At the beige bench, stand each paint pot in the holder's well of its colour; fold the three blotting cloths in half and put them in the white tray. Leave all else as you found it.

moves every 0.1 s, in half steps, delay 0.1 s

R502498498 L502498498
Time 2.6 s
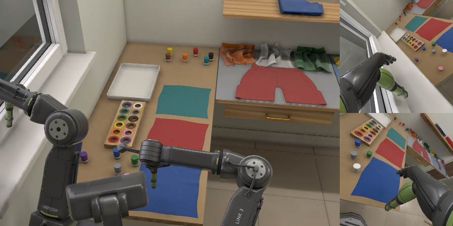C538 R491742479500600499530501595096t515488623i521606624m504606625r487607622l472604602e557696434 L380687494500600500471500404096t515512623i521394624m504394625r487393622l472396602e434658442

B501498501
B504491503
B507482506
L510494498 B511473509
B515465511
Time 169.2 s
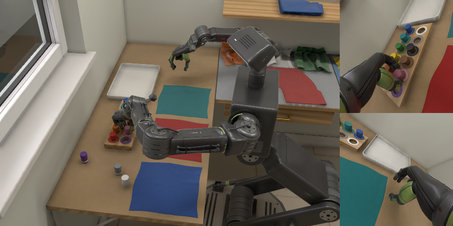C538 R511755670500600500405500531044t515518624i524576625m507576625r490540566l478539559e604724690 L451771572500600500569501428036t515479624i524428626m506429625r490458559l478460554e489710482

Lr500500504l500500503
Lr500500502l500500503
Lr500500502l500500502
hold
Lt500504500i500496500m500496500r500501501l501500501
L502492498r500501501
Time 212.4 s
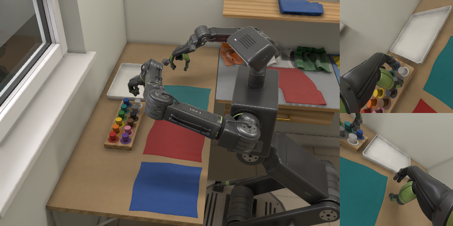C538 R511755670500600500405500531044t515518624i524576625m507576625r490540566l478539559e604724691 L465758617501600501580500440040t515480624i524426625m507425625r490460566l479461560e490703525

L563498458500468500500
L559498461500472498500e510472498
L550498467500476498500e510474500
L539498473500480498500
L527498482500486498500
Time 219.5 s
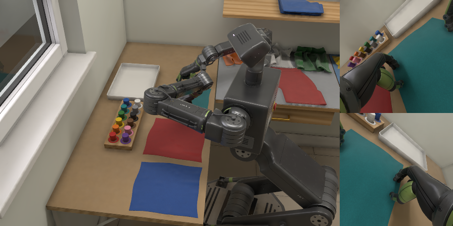C538 R521782667499600497402500519034t516524623i523572625m506575625r490540563l479539557e616726693 L511781616500600504598501481042t515482624i524425625m506425625r490460566l479461560e485721554

Rr500501498l500501498 L502504498
Rt500499500l500501499
Rt500501500i500499500m500497500r500500501l500500501 Lt500495500i500505500m500504501
R504506499t500510498i500495499m500493499
Rt501520495i499490498m500488497r499500499l500500499 Lt500495500i500505500m500505500
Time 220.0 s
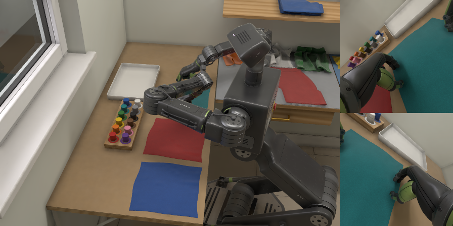C538 R521782667499600497402499519033t516525624i524571625m506574625r490541561l479540555e616726693 L510780616500600504598501481038t515480624i524428625m506426625r490460566l479461560e485721554

Rt502525492i499488497m499485496r499501497 Lt500496500i500505500m500500499
Rt502518493i499490497m499487496l501501498 Lt500496500i500505500
R502502498t501511496i499491498m500491498r500501497l501501498 Lt500496500i500505500
R500502498502500500500m500494499l500501498 Lt500496500i500505500m500499501
R500504498t501508498i499491499m500493499r500501498l500501498 Lt500495500i500505500
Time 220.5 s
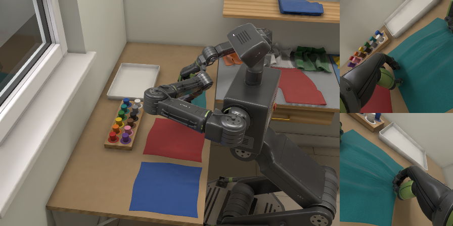C538 R521782667499600497402500519000t517546618i523560623m506560622r490542558l479541553e616726693 L511781616500600504598501481030t515475625i524435625m506425625r490460566l479461560e485721554

Rt501510497i499490498m500493498 Lt500494500i500506500
Rt501511496i499490497m500492497r500501499 L500506498t500494500i500506500
Rt501513495i499489497m499491497 Lt500494500i500506500
Ri498488496 L500506498t500497499i500506500
Rt501513494m499490496 L500504498t500498499i500506500
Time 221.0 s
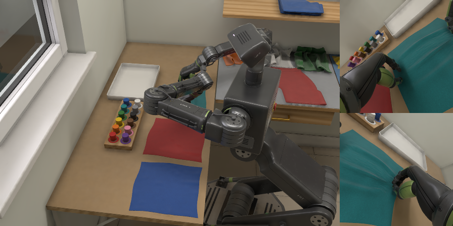C538 R521782667498600498402499519000t517546620i523559624m506558624r490543556l478542551e616726693 L511780616500600504598500481022t515472625i524444626m506424625r490460566l479461560e485721554

Rt501514494i498487496 Li500506499
Li500507499
R504506499t501515493m500490495 L500504498t500494499i499503499m500502500
Ri498486495 Lt501484495i498506497m500507498r500500498l500499498
Rt501516493 Lt503474490i496510495m500513496r500500497l501500497
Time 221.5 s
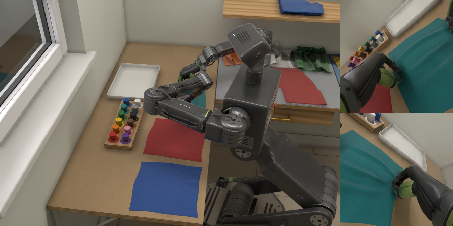C538 R521782667498600498402499519000t517546620i523559625m506557624r490543556l478542551e616726693 L511781616500600504598501481014t515467624i523452625m506425625r490460566l479461560e485721554

L502504498t503477490i497510495m499514496r500500497l501500497
R504504497m499490496 L502502498r500500497l501500497
Rt501516492m499489496 Li496512495m500504500r500500497
R500498498500500500500t501517492i497485495m499489495 L500498498t501512506i500498501m501497504r500500504l500500503
Lt501512507m501498504
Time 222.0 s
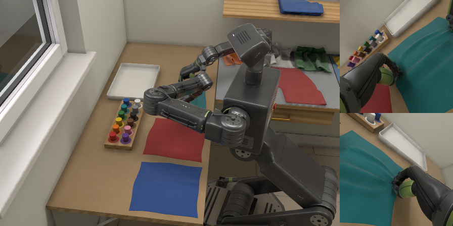C538 R520782667498600497402499519000t517547621i524558625m506555624r490543556l478542551e616726693 L511781616501600503598500481000t513451619i524457623m506438622r490460562l479461556e485721554

Ri497486495m500489495 Lt502509506m500500503
Ri498486494 L500500500t502503503m500501502l500500501
Rt502518491 Lt502499501m500502501
Lt502497501m500503501
Rm498489494 Lm500503501
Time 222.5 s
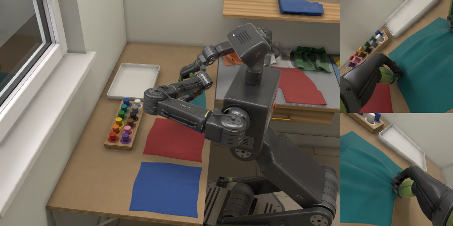C538 R520781667498600497402499519000t517546621i524556625m507555625r490543556l478542551e616726693 L510781616500600503598500481000t513457624i524452624m506440625r490460566l479461559e485721554

Lt502497500m500499500
L502502500t503512500i500487501m500495500
Ri497487495 L502498500t503533499i501472502m500481500
Rt502518491 L500494502t504536497i500478501m501478500
L498492502t503527496i498480499m500480499
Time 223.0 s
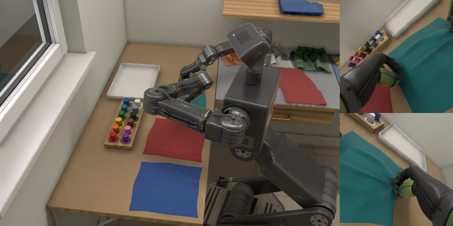C538 R521781667498600497402499519000t516547621i524553624m505555624r490543556l478542551e616726693 L511780616501600503598500481028t516475625i525433626m506429625r490460566l479461559e485721554

L498492500t500506499i498491499m500495500
L500494500t498496502i499496500m500503501
Lt498493503i500501500m500506501
hold
hold
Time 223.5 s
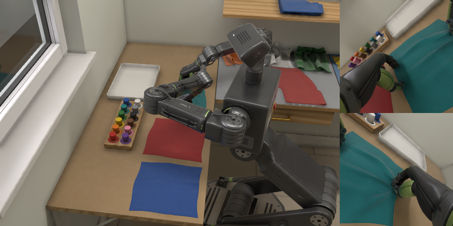C538 R521781667498600497402499519000t516547621i524552624m505555624r490543556l478542551e616726693 L511779616501600503598500481047t516484625i523422625m506422625r490460566l479461559e485720554

hold
L500498500
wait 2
L500500500
L500502500
L500506498e498514498
L500508498e498522498
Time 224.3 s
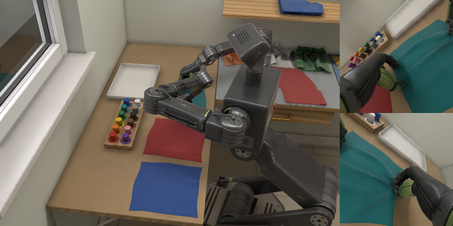C538 R521781667498600497402499519000t516547621i524552624m505555624r490543556l478542551e616726693 L511780617501600503598500481046t516484625i523423625m506423625r490460566l479461559e485720554

L500506498e500524502
L500504498e500518502
R500502500 Le500512500
hold
hold
